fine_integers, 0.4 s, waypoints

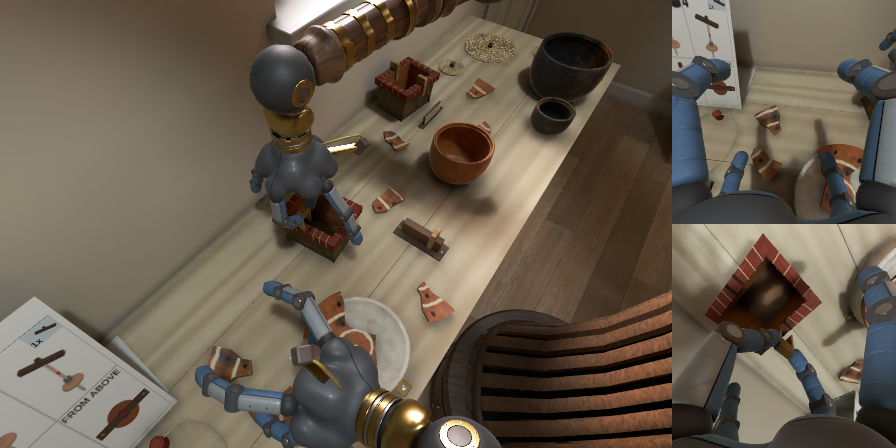R 730 -34 159, 0 0 -100, 26 97 0, 21, tips 0 -20 177, 117 0 177, 0 21 177, -116 0 177. L 683 238 188, 85 -24 -47, 13 -77 62, 170, tips 0 95 179, 95 0 179, 0 -95 179, -95 0 179. Base. Camera 546 334 720, 17 -53 -83, -96 -29 -2
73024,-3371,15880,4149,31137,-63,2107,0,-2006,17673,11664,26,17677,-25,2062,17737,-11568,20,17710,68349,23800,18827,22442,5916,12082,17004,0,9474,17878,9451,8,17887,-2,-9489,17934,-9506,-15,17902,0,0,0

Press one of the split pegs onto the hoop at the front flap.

73038,-3337,13888,4012,31166,-81,637,0,638,15915,11735,24,17614,-15,-1884,14785,-11627,19,17644,68358,23775,18818,22442,5916,12081,17024,0,9426,17867,9482,8,17881,3,-9469,17935,-9476,-8,17907,-5,-5,1
